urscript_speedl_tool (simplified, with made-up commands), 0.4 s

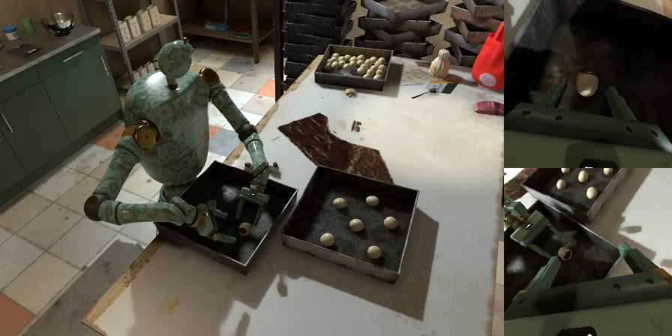R -153 1020 860, 69 69 22, 30 0 -95, 110. L -95 1157 1013, -35 71 -62, -87 -1 49, 72. Base. Camera 1211, -4 66 75, 100 6 0

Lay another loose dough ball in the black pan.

right: speedl(in_tool([0.000, 0.000, 0.000, 0.00, 0.00, 0.00]), a=5)
right: rq_move(0)
left: speedl(in_tool([-0.025, -0.001, -0.215, -0.16, 0.16, 0.22]), a=5)
left: rq_move(80)
set_base([0.000, 0.000, 0.000])
